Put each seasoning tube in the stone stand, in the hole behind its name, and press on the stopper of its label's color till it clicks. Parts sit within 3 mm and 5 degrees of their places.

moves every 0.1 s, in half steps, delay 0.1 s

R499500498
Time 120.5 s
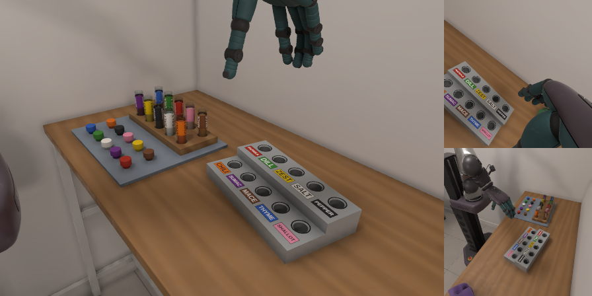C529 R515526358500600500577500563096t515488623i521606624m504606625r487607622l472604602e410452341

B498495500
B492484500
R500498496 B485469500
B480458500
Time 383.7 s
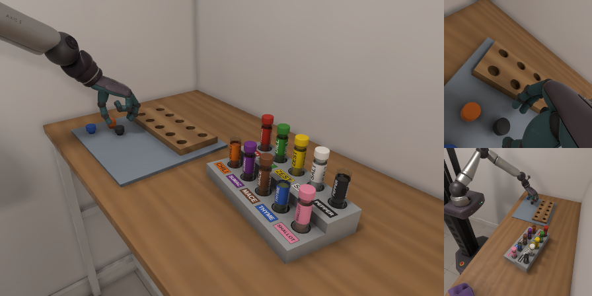C529 R428594462500600500584500555045t515517624i524577625m506577625r490540566l479539559e367495380

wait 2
R501498497
R501500497t500505500i500495500m500496500
R501512497
R501524497i500495500m500496500
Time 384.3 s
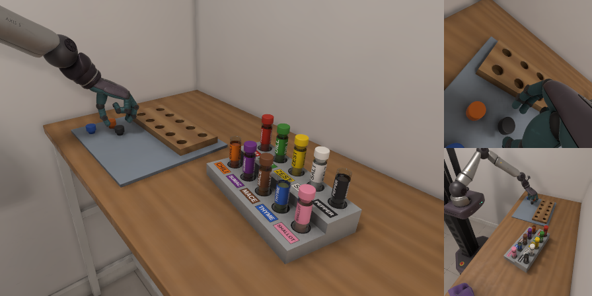C529 R427594463500600500583500555040t515519624i524574625m506575625r490540566l479539559e367496381

R501530497t500504500i500495500m500496500
R501528497i500495500m500496500
R501518497t500504500i500495500m500496500
R501510497t500504500i500495500m500496500
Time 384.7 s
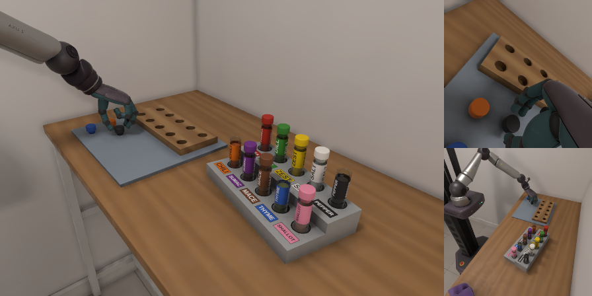C529 R428599462500600500584500555030t515524624i524568625m506570625r490540566l479539559e366499382

Rt500504500i500495500m500496500
Rt499504500i500495500m500496500
Rt500499500i500499500m500496501
Rt500499500m500496501
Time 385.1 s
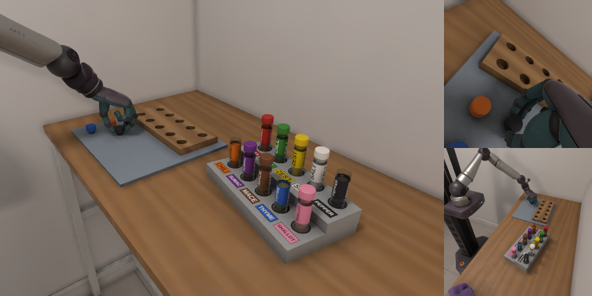C529 R428600463500600500584500555023t515526625i524564626m506565625r490540566l479539559e366499383

Ri500500499m500495500
Rt500508499i499495499m500498499
Rt501520494i498490497m500494496r500501498l500501498
Rt502529490i498486495m499490494r500500497
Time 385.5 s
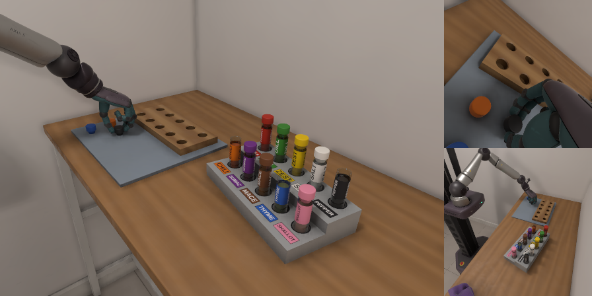C529 R428600462500600500584500555023t515525625i524563625m506562626r490540566l479539559e366499383

Rt503526491i498487496r500500497l501500497
Rt502519494i498489496m499491496r500500497l501501498
R509490491t503520494i498488497r500500497l501501498
R522474482t503521493i498488496r500500497l500500498
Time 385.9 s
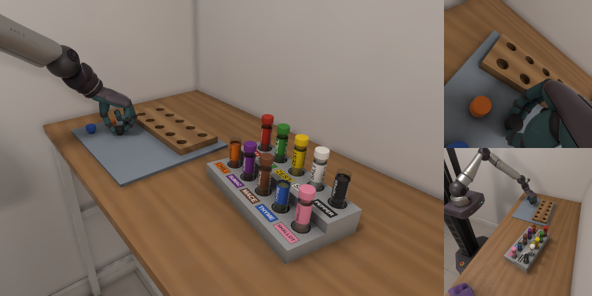C529 R428600462500600500583500555020t514528624i524563625m506563625r490540562l479540556e367499383

R547456464r500500497l500500498
R573446446
R594444433r500501497l500501498
R605448425
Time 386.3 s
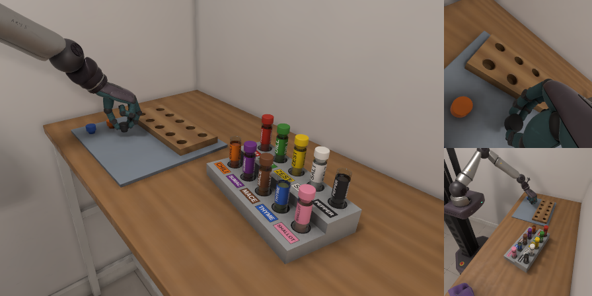C529 R436593457500600500583500555020t515528624i524563626m506563625r490540559l479540553e373489380

R606452422
R608454421i498487496r500501499l500501498
R609456419
R611458418
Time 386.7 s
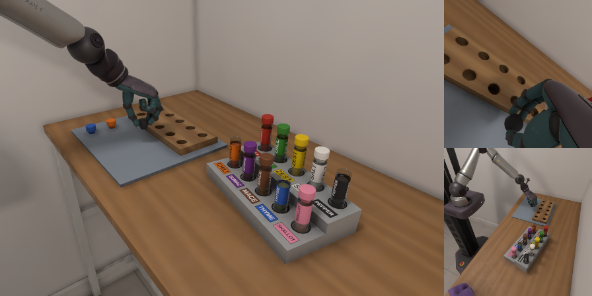C529 R454586444500600500583500555020t515528624i524563626m506563625r490541557l478542551e387477375

R611460420r499502499
R610462420
R610462420
R611462418
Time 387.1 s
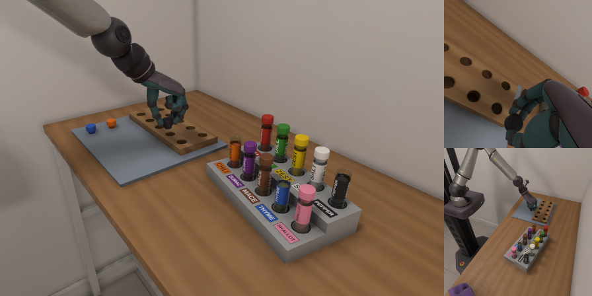C529 R473579431500600500583500555019t515528624i524563626m506563625r490543556l478542551e403469368

R611462418
R611462420
R611464420
R611464420
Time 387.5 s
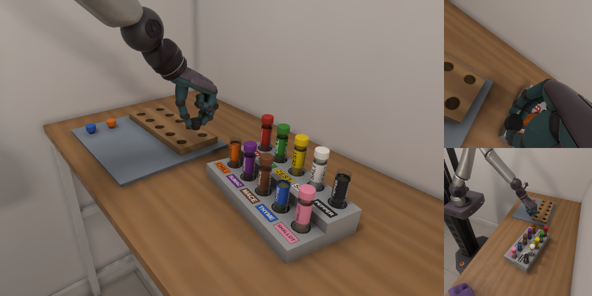C529 R492573417500600500583500555019t515528624i524563626m506563625r490543556l478542550e419463358

R612464417
R612466417
R612468417
R612470417
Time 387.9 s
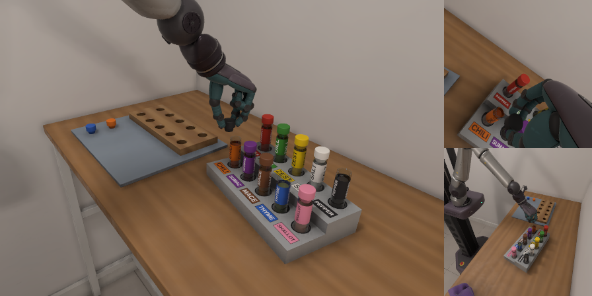C529 R511568404500600500583500555019t515528624i524563626m506563625r490543556l478542550e432461347

R613472419
R613474419e567514456
R613480419e566518461
R612482417
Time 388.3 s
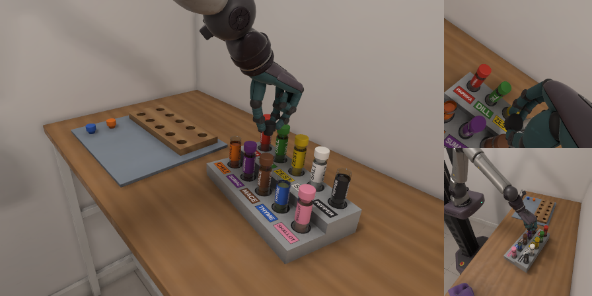C529 R530563390500600500583500555019t515528624i524563626m506563625r490543556l478542550e444463339

R612492417t503521494i497486495m500492497
R612502417t503522493i497485495m500491497
R599518426t503521494i497486495m500492497
R574534443t503524492i497485494m500490496
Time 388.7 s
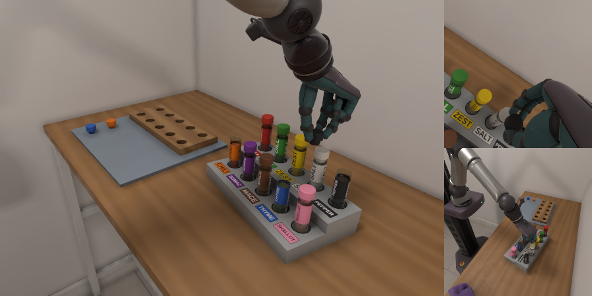C529 R546562378500600500583500555020t515528624i524563626m506563625r490543556l478542550e453467334

R545536465t504527490i497483493m500489495
R521526484t504530489i497482493m500488495
R506510495t503523493i498486495m500492497
Rt503521493
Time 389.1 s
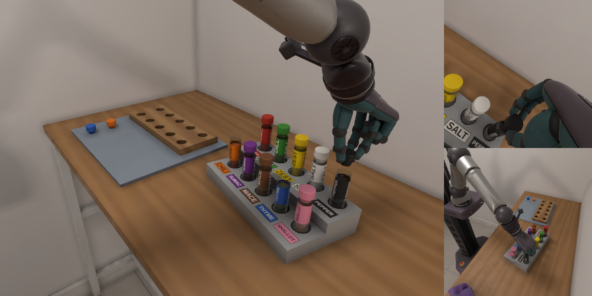C529 R557568371500600500583500555019t515528624i523562625m506562625r490543556l478542550e462473330

hold
Ri498487495
hold
hold
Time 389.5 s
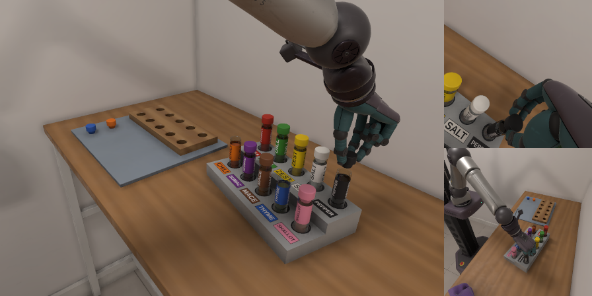C529 R557568371500600500583500555020t515528624i524562625m506562625r490543556l478542550e462473330

R497498499
R496498500
hold
hold
hold
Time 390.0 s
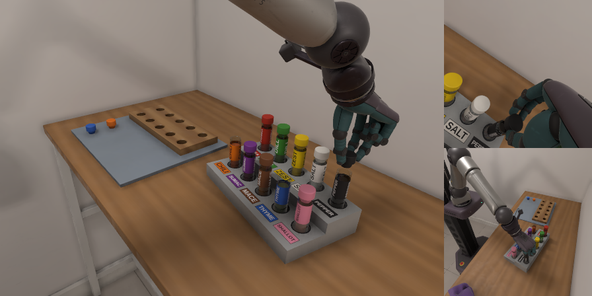C529 R557568371500600500583500555019t515528624i524562625m506562625r490543556l478542550e462472330

R499508498
R502516499
R502520499
R500518500
R497516499
